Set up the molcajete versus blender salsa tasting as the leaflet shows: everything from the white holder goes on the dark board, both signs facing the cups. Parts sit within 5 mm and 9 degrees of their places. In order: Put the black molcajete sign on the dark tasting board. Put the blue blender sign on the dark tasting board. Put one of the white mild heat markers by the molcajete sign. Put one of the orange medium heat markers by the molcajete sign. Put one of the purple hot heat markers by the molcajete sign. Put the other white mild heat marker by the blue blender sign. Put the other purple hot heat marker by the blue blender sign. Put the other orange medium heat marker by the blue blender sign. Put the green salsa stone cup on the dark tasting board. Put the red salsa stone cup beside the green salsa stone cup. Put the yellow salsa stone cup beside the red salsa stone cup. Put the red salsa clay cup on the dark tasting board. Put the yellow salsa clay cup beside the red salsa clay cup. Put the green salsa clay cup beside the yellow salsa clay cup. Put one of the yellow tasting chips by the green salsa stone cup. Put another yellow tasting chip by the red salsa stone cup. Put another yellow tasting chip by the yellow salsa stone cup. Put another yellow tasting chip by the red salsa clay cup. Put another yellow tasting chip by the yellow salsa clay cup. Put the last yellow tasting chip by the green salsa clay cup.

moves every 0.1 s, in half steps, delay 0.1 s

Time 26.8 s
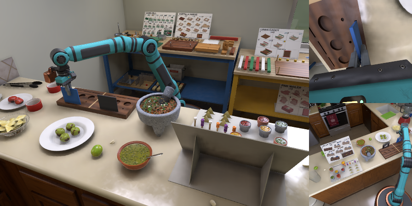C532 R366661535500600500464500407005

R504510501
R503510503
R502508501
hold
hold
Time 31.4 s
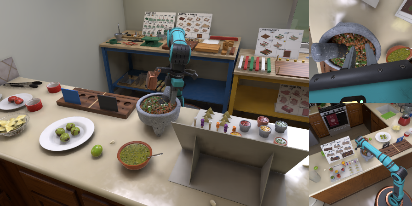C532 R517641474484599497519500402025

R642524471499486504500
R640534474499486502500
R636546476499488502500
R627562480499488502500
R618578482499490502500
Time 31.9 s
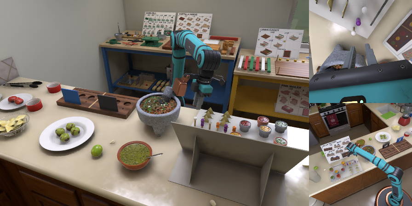C532 R546648468481598495528500404025

R593590487
R558596494498496499500
R527588499
R509568502
R503544503
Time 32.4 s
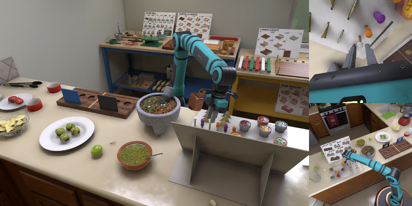C532 R561667466481598494532500405025

R502522501
R500508503
hold
hold
hold
R500496503500500500475
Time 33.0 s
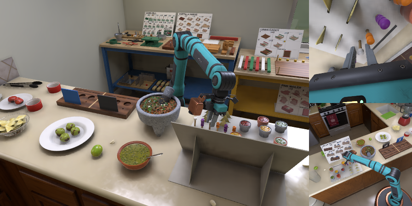C532 R561671465481598493532500405025

hold
hold
hold
R499490504
R499478504
R497454503
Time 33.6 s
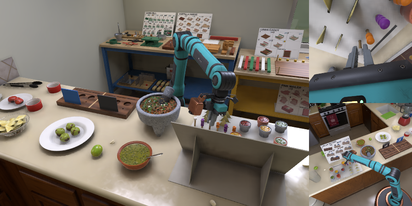C532 R561671466481598494532500405014

R496426505
R485402508500498500500
R469384515
R447382526
R426388534500498500500
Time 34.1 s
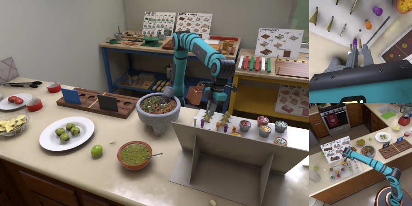C532 R558654467482598493533500406014

R408402543500496500500
R396414548
R387428553502496501500
R381438554500494503500
R377448555500494503500
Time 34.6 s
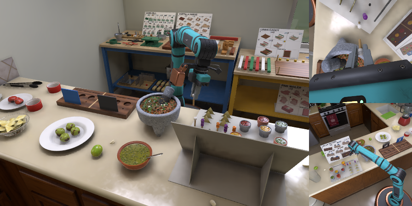C532 R538636475482598493535500406014

R374458556499494502500
R373466557500494500500
R370474557500494500500
R369480559499494502500
R369486559499494502500
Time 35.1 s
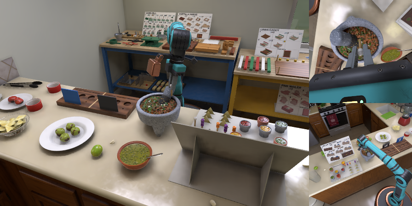C532 R512629486483598492539500408014

R369492559500494503500
R369500559500494503500
R369510559502494501500
R371518559499494502500
R374532559499494502500
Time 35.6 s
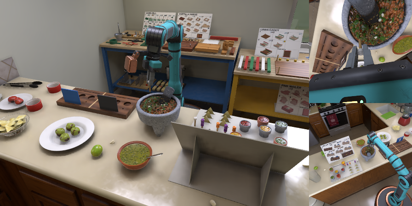C532 R485629497483598491543500410014

R377546555
R381560554502496501500
R386570550502496501500
R395582547502496501500
R404594545500496503500
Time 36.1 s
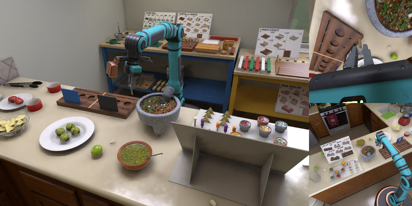C532 R461640508483598491547500411014

R421598538
R441596529499498502500
R463584519
R481566510
R493544505
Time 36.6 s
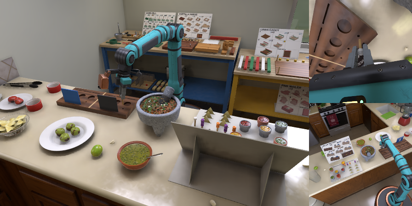C532 R447659514483598490548500412014

hold
hold
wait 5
R502500501
hold
hold
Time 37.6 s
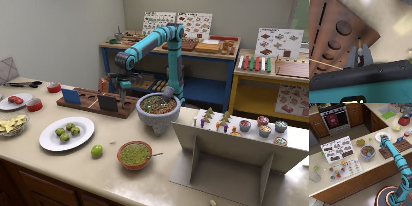C532 R446663514483598490548500412014

hold
hold
R500500503
R500502503
R500506503
R500510503
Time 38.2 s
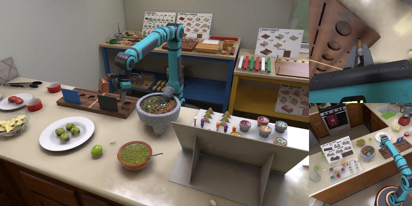C532 R446664514483598490548500412014

R500512503
R500512503
R502512501
R502512501
R502510501
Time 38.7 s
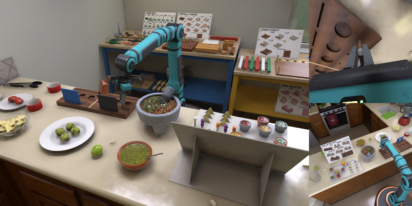C532 R446666514483598490548500412014

hold
hold
hold
hold
R502498501500500500515
R502498501500500500510
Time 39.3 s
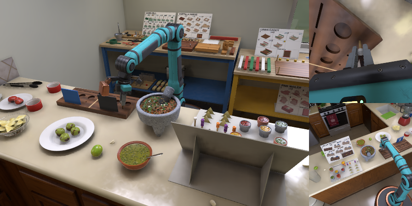C532 R446668514482598490548500412016

hold
hold
R500490503
R500478503
R503456500
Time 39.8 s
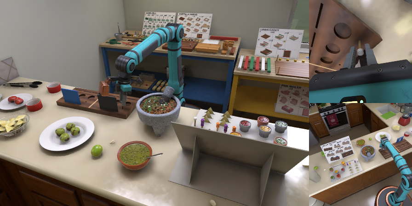C532 R446667514482598490548500412024

R508428496
R524410484
R548400465
R572408446
R592420431
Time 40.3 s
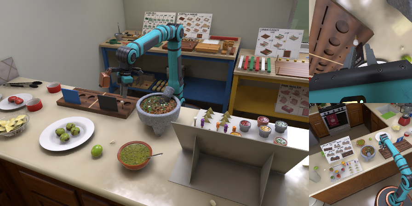C532 R451652510482598490548500412024

R605436426
R613452423
R619466422
R622480425
R626490429
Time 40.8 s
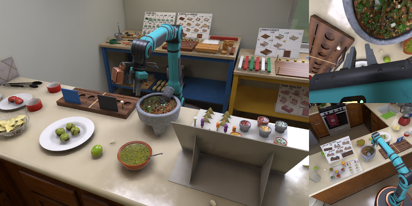C532 R472641495482598491548500412024

R629498431
R629502434
R631502438
R633502442
R634502444
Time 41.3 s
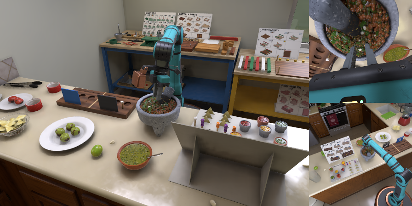C532 R499641481482598491548501412024

R636502448
R638506452
R638510457
R639514460
R639520463
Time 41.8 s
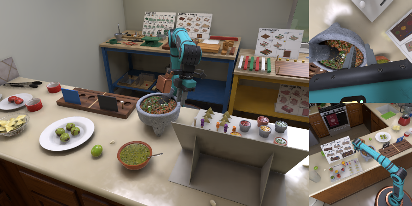C532 R527643470482598491548501412024

R638526467
R637536472
R636544476
R627556480
R616572483
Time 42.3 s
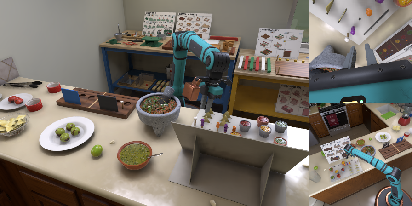C532 R555650463482598491548500412024

R589584491
R555592497
R524584499
R509568502
R502544501
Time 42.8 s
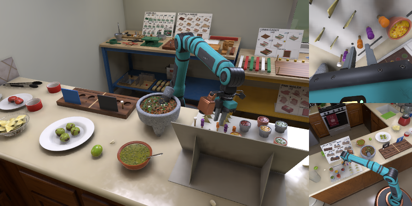C532 R569667461482598491548500412024

R500522503
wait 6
R499496504
hold
hold
R500496503500498500475
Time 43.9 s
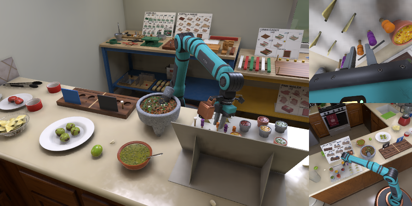C532 R569671461482598490548500412024

hold
R499496504
hold
R499490504
R500478503
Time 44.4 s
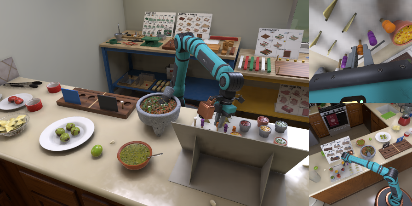C532 R569671461483598490549500413015

R496456505
R489428507
R471408515
R448394524
R426396534
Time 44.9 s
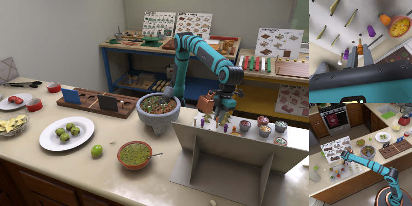C532 R567662462483598490549500413014

R410400541
R399408545
R392416550
R385426552
R381436554
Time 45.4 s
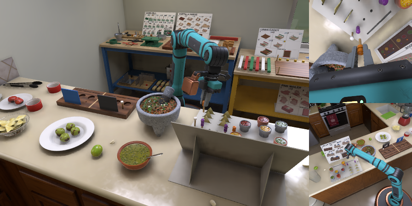C532 R550643469483598490549500413014

R378444554
R376454557
R373462557
R371470559
R370478557
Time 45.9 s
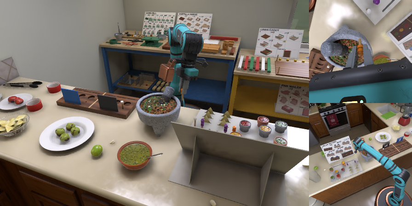C532 R525632480483598490549500413014

R369484559
R369492559
R367498561
R369504559
R369510559
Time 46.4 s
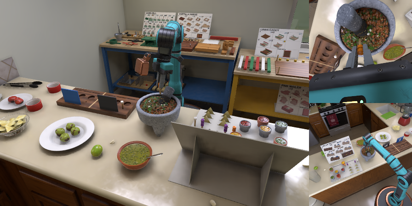C532 R498629491483598490549500413014

R369516559
R369520559
R370524557
R370526557
R370530557
